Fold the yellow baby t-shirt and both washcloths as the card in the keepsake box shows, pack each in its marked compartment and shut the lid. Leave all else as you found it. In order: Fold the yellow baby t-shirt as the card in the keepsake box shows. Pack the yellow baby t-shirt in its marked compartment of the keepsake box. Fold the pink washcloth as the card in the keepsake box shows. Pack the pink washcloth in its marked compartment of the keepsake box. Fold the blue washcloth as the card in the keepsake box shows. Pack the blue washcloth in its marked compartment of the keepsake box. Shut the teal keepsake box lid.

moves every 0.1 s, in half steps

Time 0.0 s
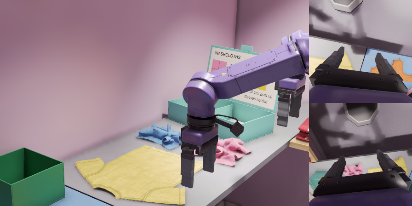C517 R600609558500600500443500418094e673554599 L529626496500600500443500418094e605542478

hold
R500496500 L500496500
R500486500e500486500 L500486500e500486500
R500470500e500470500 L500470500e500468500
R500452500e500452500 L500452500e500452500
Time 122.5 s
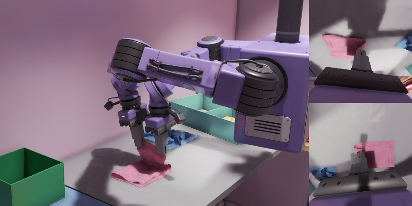C517 R507643573508599509439512421002e551572638 L490643587522597499560487579003e487557512

R458504448508502493500e457506426 L458504446508500493500
R458510448508500493500 L458510448508502493500
R461518450509500495500 L459518450508500493500
R463524451509500495500 L459524452508502493500
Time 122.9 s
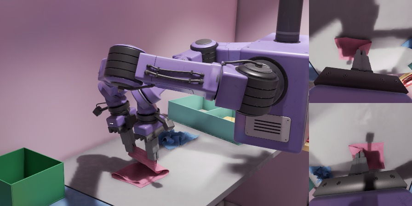C517 R501645565512598514440518423002e544573625 L483644578526596504560480577003e484558501

R464532455509500495500 L462532453508502493500
R466538459508502493500e479530416 L465538457508502493500
R471546461508502493500e486538418 L469546462508500493500
R474550466508502493500 L472548467508500493500
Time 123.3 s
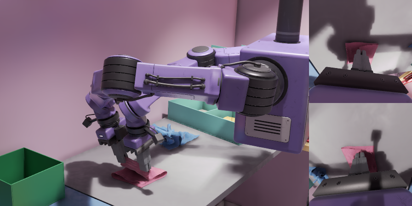C517 R495651558516597519440525424002e540577611 L477651571530595508560474576003e483563494

R482546476509500495500 L479546475507500496500
R489536485 L486536483507500496500
R493522492504500499500 L493522492
hold
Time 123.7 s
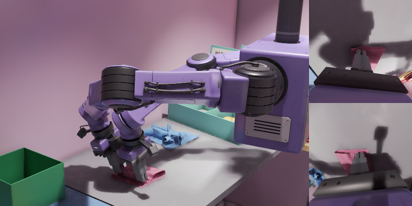C517 R493656555518596522440529425002e539581601 L475656568533594511559470575003e483568491

R500504500
hold
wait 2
R499502498 L499502498
R497504497500500500514 L497504497500500500513
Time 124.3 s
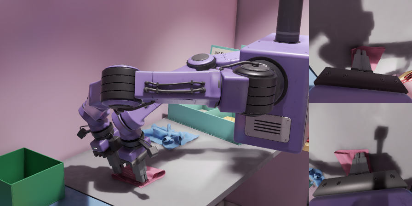C517 R493657555518596522440529425002e540581600 L475657568533594512559470575003e483568491

R495504491 L494504494
R493504490 L493502490
hold
R496500495
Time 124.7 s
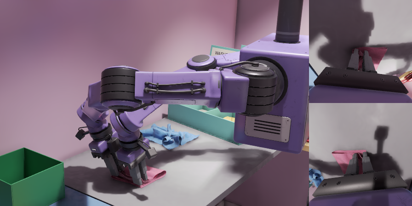C517 R492658553518596522440529425016e540582598 L474657567533594512559470575016e483568490

hold
L500500500
hold
hold
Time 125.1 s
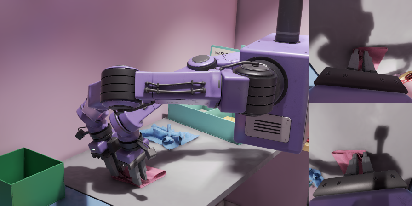C517 R492657553518596522440529425016e540582597 L474657566533594512559470575016e483568490

R493500490493500504500 L493500490493500504500
R485498480487500511503 L485498480487500511503
R477490468476500516500e503502528 L477488468476502518500
R474478464471500522505e500500538 L473476462471500522505
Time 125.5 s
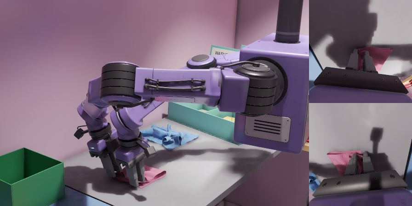C517 R489657550512598514439519423025e540582599 L471656563527596504561480577025e483566490

R483460472473500519500e501490550 L473462469473500519500
R493446490480500515505e501478554 L474452479480500515505
R504440505485500511500e503470560 L475446487484500509500
R511446515490500507500e506476559 L476444491488500508500
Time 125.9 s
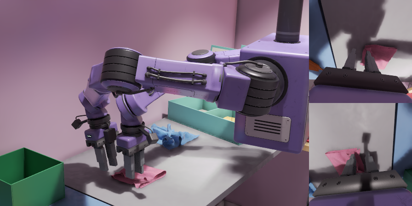C517 R488648548504600502438504422030e540579608 L467649559519598492562494578029e483559493

R515460520491500505500 L479444492494492508500
R517474526495498504504 L480446492499484511500e504466480
R517484532 L482448489502478512500e505468469
R519490538499498503500 L481448485504474511500
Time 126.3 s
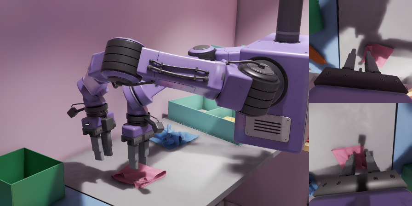C517 R490644552501600499438500421034e541576617 L464641558515599492556498583029e484553490

R519492544499498503500 L479450486504474511500
R521492552499498503504 L478450484504474511500
R523494558499498503500e526496561 L480452483504474511500
R527496563e528498560 L479452481504474513500
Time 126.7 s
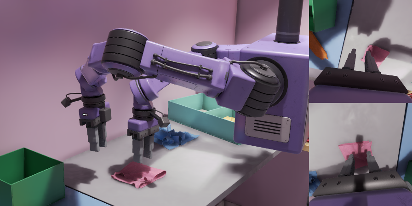C517 R494643561499600498439498421038e544575626 L460632555508600496542500591029e485548485

R528496567499498503500e533502563 L481454479504474513500
R527498569 L481456479504474511500
R522498562 L481464481503478510500
R518500549498498501503 L487474485502484508500
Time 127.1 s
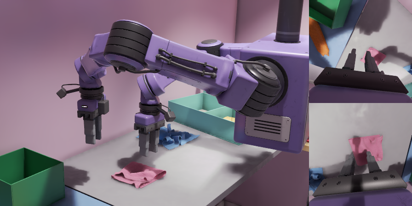C517 R498642572498600498440497420040e550575637 L457625551501600499529500596029e487543479

R512500530 L491486492
L496494495501496502500
hold
hold
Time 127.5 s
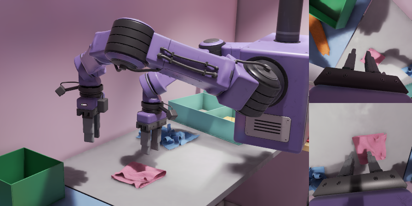C517 R499642574498600497441496420041e553574640 L456624551500600500526500597029e488541478

L500500500
hold
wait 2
R497508505
R495516510498500501503
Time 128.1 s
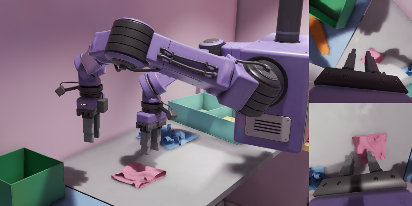C517 R499643575498600497441496420041e553574640 L456624551500600500526500597029e488541478

R492530515499498503500e508526506
R491540518497498503500e511532507
R492546513497498503500e509538503
R492548509
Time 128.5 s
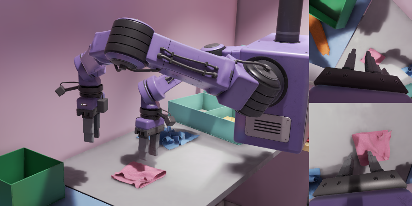C517 R497649577497600495441494419044e554579641 L456624551500600500526500597029e488541478

R496548506
R499548503
R500542500
R500532500
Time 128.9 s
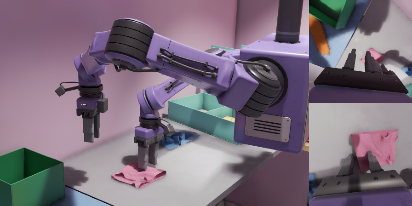C517 R497657578497600495442494419044e554583641 L456624551500600500526500597029e488541478

R500520500
hold
hold
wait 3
R500504500
